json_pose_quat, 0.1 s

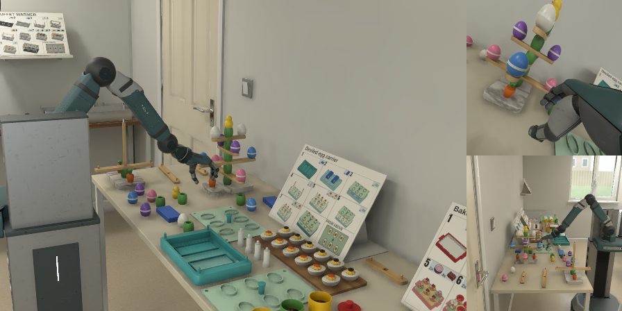R 136 -600 98, 18 -25 -95, -12 -96 23, 48, tips 15 16 124, 21 78 125, 4 79 125. Base. Camera -1670 151 745, 87 -42 -27, -43 -90 3
{"arm": {"position": [0.136, -0.600, 0.098], "rotation": [0.123, 0.986, -0.050, 0.097], "gripper": 0.048, "thumb": [0.015, 0.016, 0.124], "index": [0.021, 0.078, 0.125], "middle": [0.004, 0.079, 0.125]}, "base": [0.000, 0.000, 0.000]}

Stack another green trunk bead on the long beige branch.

{"arm": {"position": [0.106, -0.637, 0.096], "rotation": [0.105, 0.978, -0.122, 0.133], "gripper": 0.049, "thumb": [0.015, 0.015, 0.124], "middle": [0.004, 0.078, 0.125]}}
